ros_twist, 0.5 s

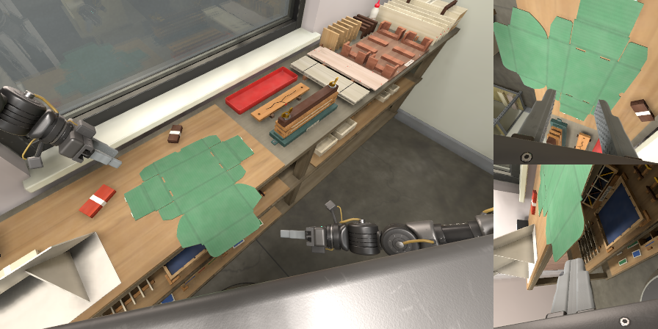R 306 -164 56, 34 85 -40, 24 -48 -84, 0. L 539 271 237, -1 -50 -87, 89 38 -23, 46. Base. Head -11 56. Camera 119 -14 736, 55 -10 -83, -18 -98 0

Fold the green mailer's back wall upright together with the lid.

right_twist: {linear: {x: -0.003, y: 0.003, z: 0.000}, angular: {x: 0.02, y: -0.01, z: 0.00}}
right_gripper: {position: 0.000}
left_twist: {linear: {x: 0.089, y: -0.083, z: -0.215}, angular: {x: -0.83, y: -0.55, z: -0.49}}
left_gripper: {position: 0.046}
cmd_vel: {linear: {x: 0.000, y: 0.000}, angular: {z: 0.000}}
head: {pan: 0.00, tilt: 0.00}
